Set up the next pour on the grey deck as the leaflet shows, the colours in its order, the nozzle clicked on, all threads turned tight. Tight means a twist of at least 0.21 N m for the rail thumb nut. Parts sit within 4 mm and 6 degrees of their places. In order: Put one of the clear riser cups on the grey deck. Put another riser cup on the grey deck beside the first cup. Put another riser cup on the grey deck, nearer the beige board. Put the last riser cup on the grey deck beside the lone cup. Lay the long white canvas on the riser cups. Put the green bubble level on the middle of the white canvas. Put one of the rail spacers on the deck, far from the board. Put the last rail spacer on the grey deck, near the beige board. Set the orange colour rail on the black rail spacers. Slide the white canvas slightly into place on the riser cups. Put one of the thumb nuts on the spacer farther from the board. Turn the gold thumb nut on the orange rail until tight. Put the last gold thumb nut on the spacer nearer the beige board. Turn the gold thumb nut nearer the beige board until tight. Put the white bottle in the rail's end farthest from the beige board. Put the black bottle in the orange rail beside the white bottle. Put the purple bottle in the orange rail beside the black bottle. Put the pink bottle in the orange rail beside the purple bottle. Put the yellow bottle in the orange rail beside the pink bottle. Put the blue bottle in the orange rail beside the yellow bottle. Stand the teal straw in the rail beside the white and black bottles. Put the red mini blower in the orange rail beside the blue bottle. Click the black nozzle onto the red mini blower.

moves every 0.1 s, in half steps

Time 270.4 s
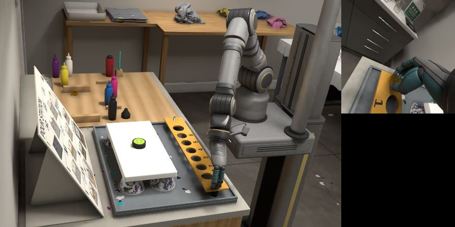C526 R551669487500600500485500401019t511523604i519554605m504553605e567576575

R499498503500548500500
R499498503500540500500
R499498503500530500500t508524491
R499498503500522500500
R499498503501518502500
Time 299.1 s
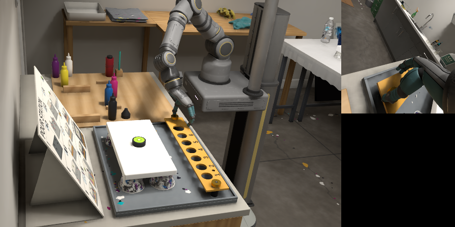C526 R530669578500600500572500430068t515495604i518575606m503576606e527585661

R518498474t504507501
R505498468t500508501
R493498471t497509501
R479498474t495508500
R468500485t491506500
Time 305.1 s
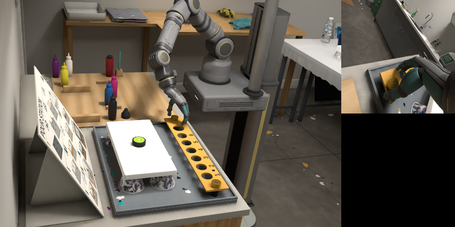C526 R523669581500600500572500430062t513501605i518575606m503576606e525586663

hold
hold
hold
R498498501
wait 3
Rt500504500i500497500m500495500
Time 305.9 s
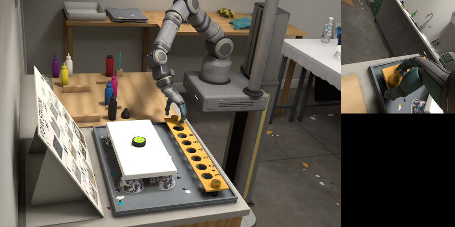C526 R521669582500600500571500430061t513503605i518575606m503576606e524586663

hold
Ri500497500m500495500
Rt500504500i500497500m500495500
Ri500497500m500495500
Rt500504500i500496500m500495500
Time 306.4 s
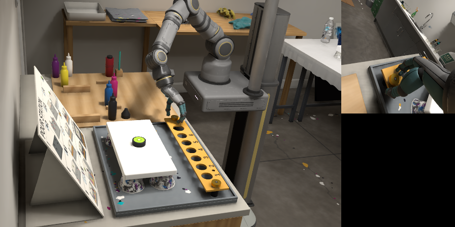C526 R521669582500600500571500430048t513508605i518570606m503567606e524586663

Rt500504500i500496500m500494500
Rt500504500i500496500m500494500
Rt500504500i500495500m500494500
Rt500504500i500495500m500494500
Rt500504500i500494500m500494500
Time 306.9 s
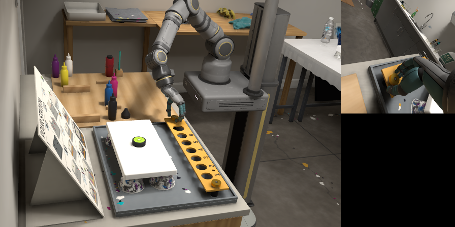C526 R521669582500600500571500430034t513514605i518563606m504558606e524586663

Rt500504500i500494500m500494500
Rt500505500i500493500m500494500
Rt500505500i500493500m500499500
Rt500505500i500493500m500500499
Rt500506500i500499499
Rt500502499i500496499m500498499
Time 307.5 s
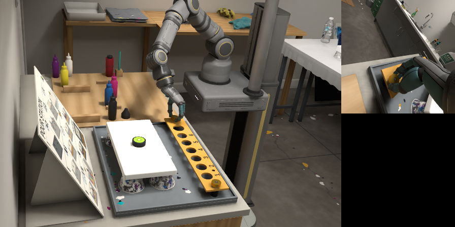C526 R522669582500600500571500430023t513521605i518557606m503556606e524586663

Rt500509497i499490497m500494498
Rt501518494i499483495m500491497
Rt502525491i499479492m501490496
hold
Ri498481493
hold
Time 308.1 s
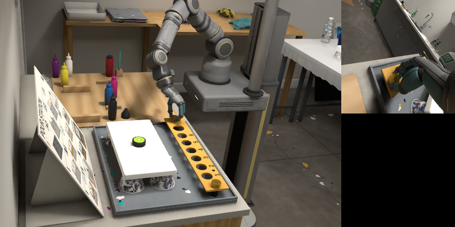C526 R522669582500600500571500430019t513522604i520554606m504553605e524586663

hold
R499498503
Re490506506
Re473518519
Rt503522493i497483494m500492497e456532530
Rt503517495i497486495m500494498e447542536
R499498503t503519494i497485495m500493498e446550537
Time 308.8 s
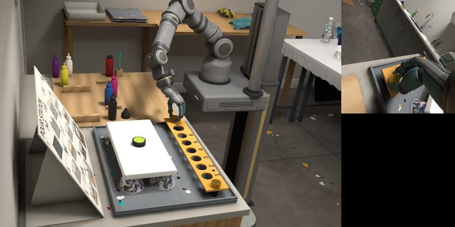C526 R522669582500600500572500430019t513522604i520554606m503553605e519590667

Rt504522493i497483494m500492497e446558537
Rt504525491i497481493m500491496e447566536
Re450572532
R496498501500512500500t504521493i499484494m501493497e465550531
R496498501500526500500t503521493
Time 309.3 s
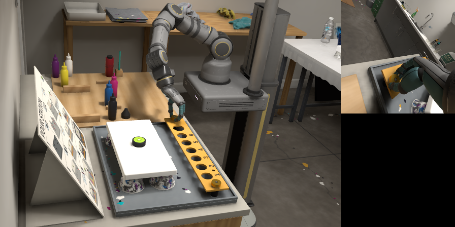C526 R522669582500600500571500430019t514522604i517555606m502553605e510602673

R496498501500540500500t502522492i500483493m501492497
R499498503498546501500t502524491i498481493
R499498503498548501500
R499498503498548501500i498481493
R499498503500548500500
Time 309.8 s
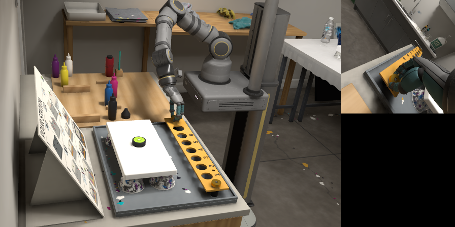C526 R522669582500600500549500413019t513522604i518555606m503553605e512596677

R497498503500548500500
R499498503500548500500
R499498503500548500500
R499498503500548500500
R499498503500548500500
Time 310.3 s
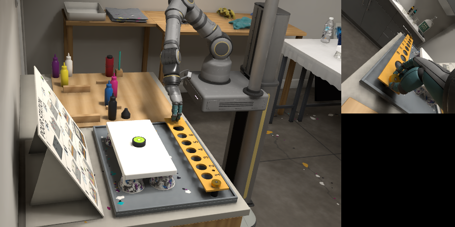C526 R522669582500600500518500402019t513522604i519554606m503553605e521585676

R499500503500550500500
R499500503500550500500
R499500503500548500500
R499500503500548500500
R499500503500548500500
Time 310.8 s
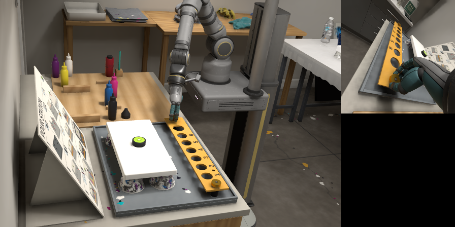C526 R522669582500600500486500401019t513523604i519554606m503553605e536575669

R499500503501548502500
R499498503501548502500
R499498503500548500500
R499498503500548500500
R499498503500548500500
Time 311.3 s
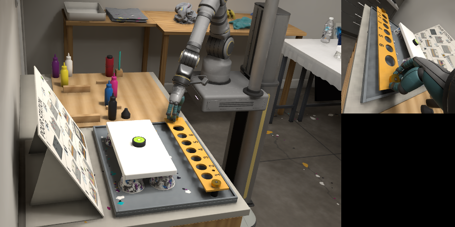C526 R522669582500600499455500411019t513523604i519554606m503553605e553571662

R499498503501548502500
R499498503501550502500
R499498503501550502500
R499498503501548502500e552514475
R499498503503548501500
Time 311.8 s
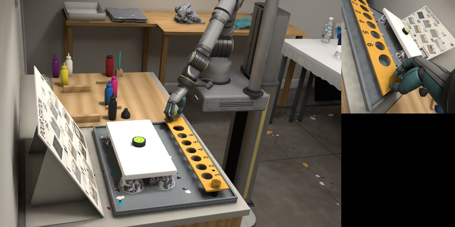C526 R522669582500600499429500430019t513523604i519554606m503553605e568572656

R498498501501548502500
R499498503501548502500
R499498503501548502500
R499498503500548500500
R499498503500548500500
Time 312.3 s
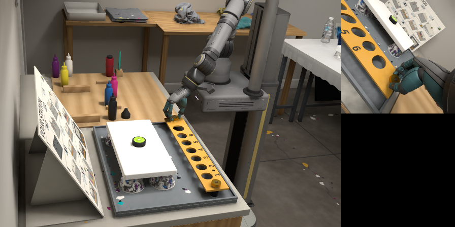C526 R522669582500600500410499456019t512523604i519554606m503553605e574575652

R499498503500548500500
R501498502500548500500
R501498502502550499500
R499498503502550499500t505524491i498480492m501491496
R499498503502550499500
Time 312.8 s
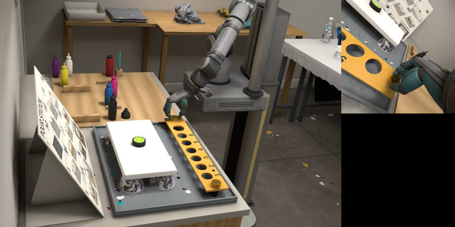C526 R522669582500600500401500488019t511523604i519554606m503553605e577579647

R499498503500548500500
R499498503500548500500
R501498502500548500500t507524491
R501498502500540500500
R501498502500530500500
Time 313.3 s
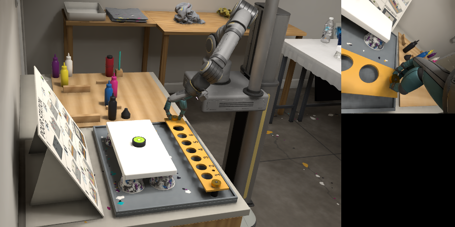C526 R521669582500600500402500519019t511523604i520554606m503553605e578584641

R501498502500522500500
R501498502500518500500
R501498502500518500500t509524491
R499498503500500500500
hold
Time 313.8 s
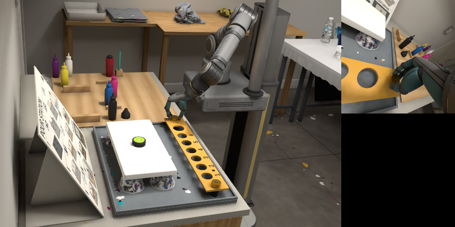C526 R521669582499600500405499531019t511523604i520554606m503553605e578587639

hold
hold
hold
Rt510524491i497480491
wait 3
R500498500
hold
hold
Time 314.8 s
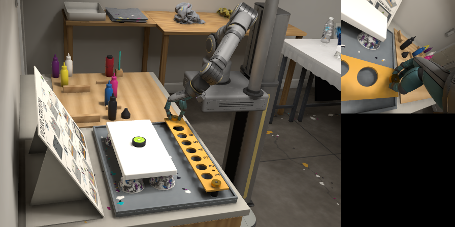C526 R521669582499600501404499527018t513522604i521553605m503553605e578586640

R500498500500512500500
R500498500500522500500
R500498500500532500500
R500498500500534500500t510525491
R501498502500528500500
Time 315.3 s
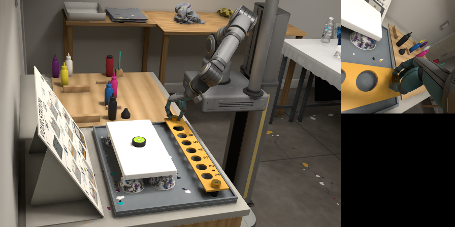C526 R521669582499600501409499541018t513522604i521552605m503553605e578588638

hold
hold
hold
hold
R501498502500512500500
R501498502500524500500t511525490
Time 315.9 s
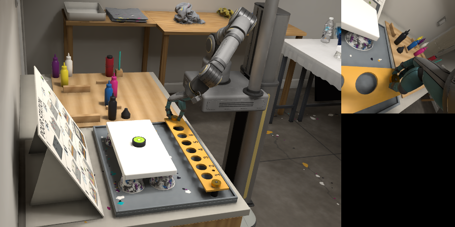C526 R521669582499600501411499546018t513522604i521553605m503553605e577590636

R501498502500534500500
R501498502500536500500
R501498502500526500500
hold
hold
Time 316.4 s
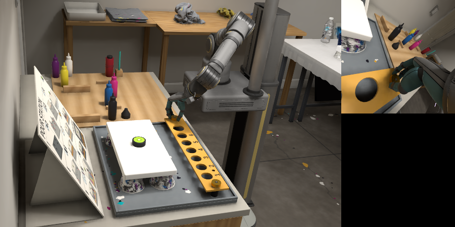C526 R521669582499600501421499562018t513523604i522552605m503554605e576593633

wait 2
Rt506513496i497490496m501495498
Rt500501500i500499500m500499500
R499498503t500499500i500501500m500501500
Rt501499500i500501500m500501500
Rt501498500i500501500m500502500
Rt501497500i500502500m500503500
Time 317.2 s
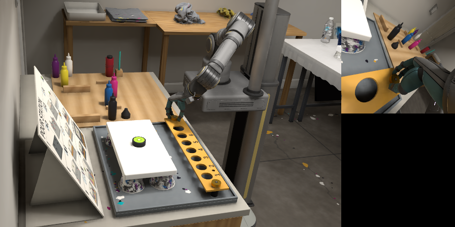C526 R522669582499600501422499562023t512520604i522556606m503556606e576594633

Rt501492500i499509500m500508500
Rt500490500i498513499m500511499
Rt500493500i497510499
Ri497505500m500505500
hold
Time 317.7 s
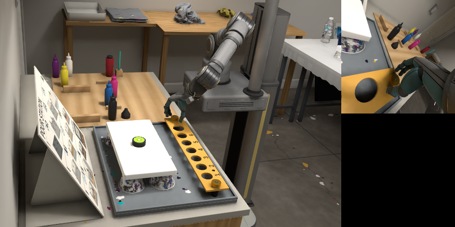C526 R522669582499600501422499563044t513511604i519568605m503567605e576594633

Ri498500500
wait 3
R498498501
R498482501
R498454501
R492420507
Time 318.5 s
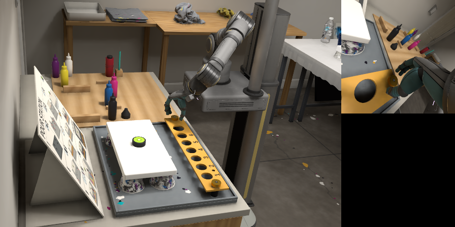C526 R522666582499600501422499563045t513510604i518568605m503568605e575593634

R481394518
R458392536500498500500
R433410559499494498500
R409440579500490500500
R394466591500490500500
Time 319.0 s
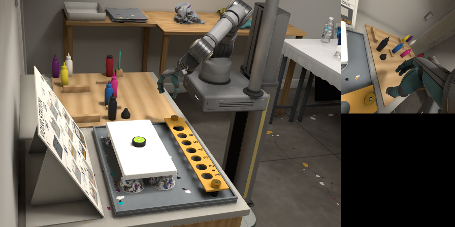C526 R511649591500600500420500560045t513510604i518568605m503568605e573583642

R387484596500488500500
R386494599500488500500
R386496599500488500500
R386498599500488500500
R386498599500488500500
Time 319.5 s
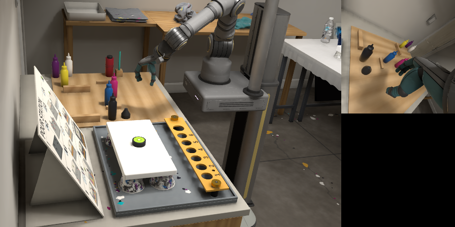C526 R489647609500600500415500553045t513510604i518568605m503568605e566576650

R386498599500488500500
R386496599500488500500
R386496599500490500500
R384496599498490501500
R384498599498490501500
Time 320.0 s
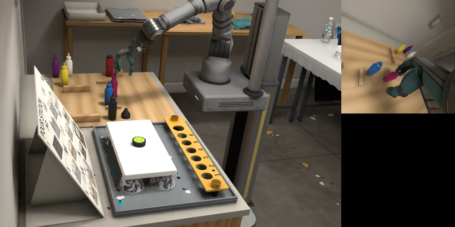C526 R467647628501600500412500547045t513510604i518568605m503568605e557574654

R384498599499488503500
R386498599501488502500
R386498599501488502500
R386498599500488500500
R386498599498488501500
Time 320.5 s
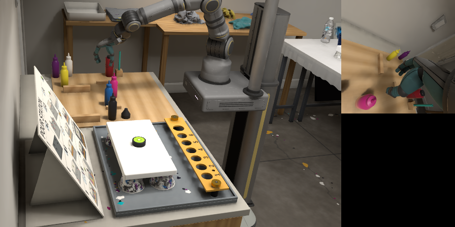C526 R445647646501600501408500540045t513510604i518568605m503568605e544576657

R386498599498488501500
R386496599498488501500
R386498599498488501500
R386498599498488501500
R386498597498488501500
